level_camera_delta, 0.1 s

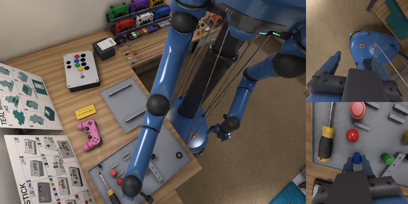R -23 911 23, -1 100 0, 38 0 92, 28. L 506 1060 336, 0 100 0, -89 0 45, 94. Base. Camera 1734, 7 88 47, 100 -8 0

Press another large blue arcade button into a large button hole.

R500500500500500500486 L500500500 B500500500
